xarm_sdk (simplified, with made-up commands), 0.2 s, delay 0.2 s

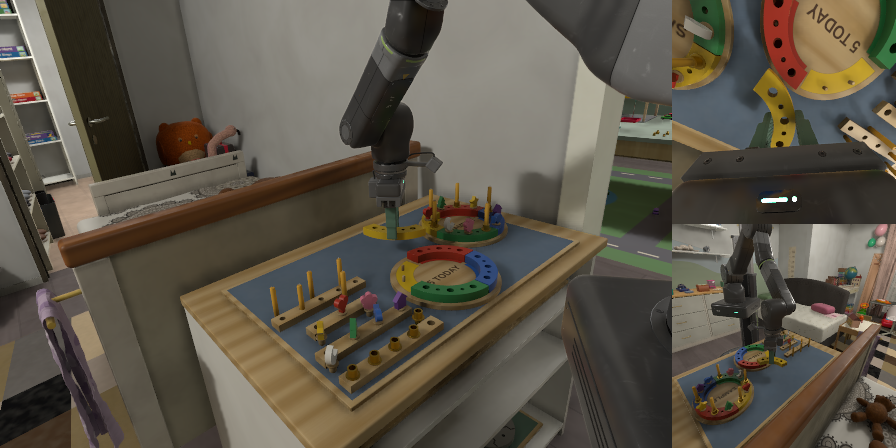R 514 391 77, 0 0 -100, -100 -7 0, 31. Base. Camera -276 232 439, 87 32 -39, 31 -95 -9
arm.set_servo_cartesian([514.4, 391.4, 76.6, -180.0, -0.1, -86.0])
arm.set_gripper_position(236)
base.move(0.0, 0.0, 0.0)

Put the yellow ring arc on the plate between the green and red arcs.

arm.set_servo_cartesian([495.4, 384.5, 75.8, -180.0, -0.2, -103.9])
arm.set_gripper_position(162)
